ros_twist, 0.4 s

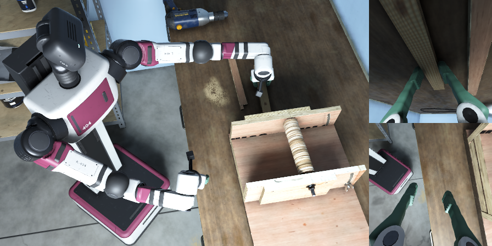R 462 86 73, -18 43 -88, 93 38 0, 58. L 424 613 29, -10 32 -94, -79 -60 -12, 34. Camera 814 -344 1407, -34 38 -86, 80 60 -5

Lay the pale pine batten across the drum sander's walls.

right_twist: {linear: {x: 0.000, y: 0.000, z: 0.000}, angular: {x: 0.00, y: 0.00, z: 0.00}}
right_gripper: {position: 0.058}
left_twist: {linear: {x: 0.055, y: -0.003, z: 0.002}, angular: {x: -0.01, y: 0.03, z: -0.80}}
left_gripper: {position: 0.024}
